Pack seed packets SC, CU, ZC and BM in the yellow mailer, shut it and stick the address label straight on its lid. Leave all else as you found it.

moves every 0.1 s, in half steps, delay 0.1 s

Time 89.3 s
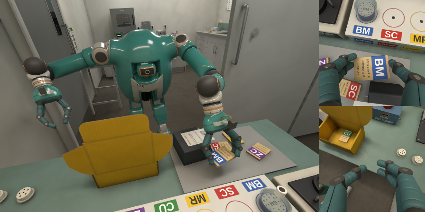C530 R399582368534582454420500440024t500479645i512519647m488519647e339558453 L547601337520588457406505468077t500548646i512457647m488450646e564569428

L491496506
L475488516500502500500i500499500
L456476530500504500500t500497500
L436466545500506500500
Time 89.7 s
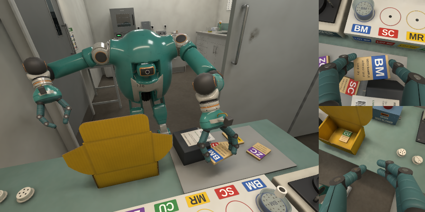C530 R399582368534582454420500440024t500479645i512519647m488519647e339558453 L544599339519588457405505469077t500548646i512457647m488450646e564570428

L422462552502508500500
L413462552502508500500t500495500
L410466545502508500500i500501500e470496484
L404472538502508502500e461492480
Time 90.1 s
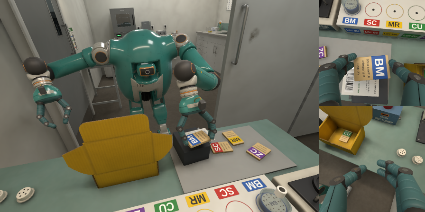C530 R399582368534582454420500440024t500479645i512519647m488519647e339558453 L524590351517588456403506475077t500548646i512457647m488450646e559571427

L400478529500508502500e446492479
L395488517500508500500e436492479
L393498506502508500500t500496500e429490477
L392508493502508500500i500499500e424488480
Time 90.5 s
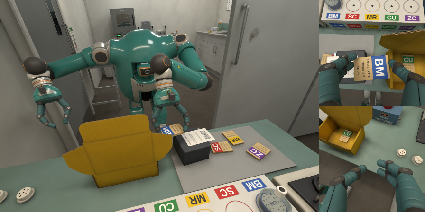C530 R399582368534582454420500440024t500479645i512519647m488519647e339558452 L501587355514588455402506481077t500548646i512457647m488450646e546569422

L396514482500508502500e423486485
L398520474500508502500t500497500e422482489
L403530468500508500500e418480492
L404530464500508500500t500496500e415474496
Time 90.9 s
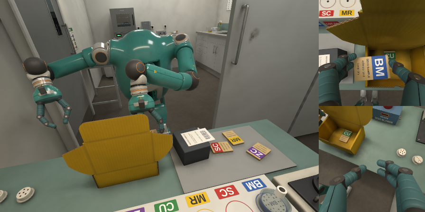C530 R399582368534582454420500440024t500479645i512519647m488519647e339558452 L479591350511589455401506487077t500548646i512457647m488451646e528565419

L417528467498508500500t500494500i500501500e422474501
L439522475498506500500e441478503
L464512484t500495500
L486506493
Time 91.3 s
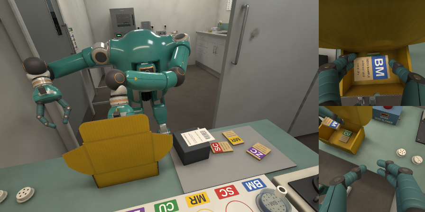C530 R399582368534582454420500440024t500479645i512519647m488519647e339558452 L465596345510589455401506490077t500548646i512457647m488450646e514560420

L498500498t500496500
Lt500497500i500499500
hold
L500508500m500505500
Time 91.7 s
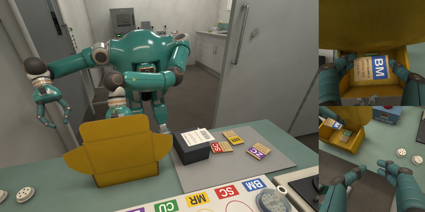C530 R399582368534582454420500440024t500479645i512519647m488519647e339558453 L464596345509588454401506490077t500548646i512457647m488450646e514560420

L500524498
L500542498t500495500m500506500
L500556498i500501500
L500560500m500507500
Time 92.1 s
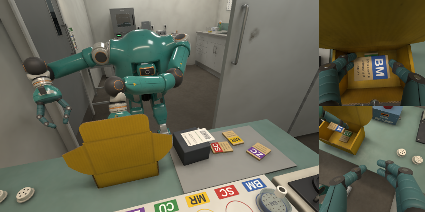C530 R399582368534582454420500440024t500479645i512519647m488519647e339558453 L464603344509588454401506490077t500548646i512457647m488450646e513562420

L502558500
L500548500
L500536500t500496500m500506501
L500524500t500497500i500499500
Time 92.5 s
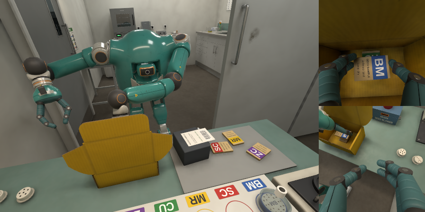C530 R399582368534582454420500440024t500479645i512519647m488519647e339558452 L464614344509588454401506490077t500548646i512458647m488450646e512567423

L500520500
L500514500t500498500m500503500
Lt500499500i500501500m500500499
Lt500501500i500499500m500498500
